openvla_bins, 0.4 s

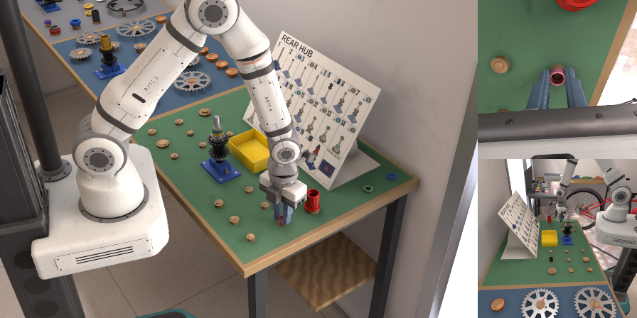R 108 144 1440, 3 79 61, 73 40 -55, 19. Camera 1023, -3 -79 -61

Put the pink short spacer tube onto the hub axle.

127 117 122 128 128 128 34
